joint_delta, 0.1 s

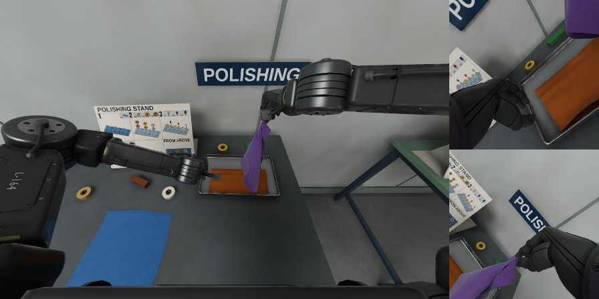R joints 124 50 -107 130 63 -69 76, 488 -119 368, 24 0 -97, 95 20 24, 0, tips 12 33 105, 19 43 106, 2 40 106, -11 38 102, -23 39 92. L joints 91 34 -120 121 35 -68 105, 466 82 103, 0 -1 -100, -100 4 0, 20, tips 13 -23 104, 18 -56 105, 4 -56 105, -11 -56 102, -23 -58 92. Torso joints 811. Base. Head 0 48. Camera 133 -1 629, 67 0 -74, 0 -100 0

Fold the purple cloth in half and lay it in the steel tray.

R551466475498518438621500t502516494i498491496m501496498r500500500l500500500 L502501501502502499499501t500500500m500500500r500500500l501500500 T498 B500500500
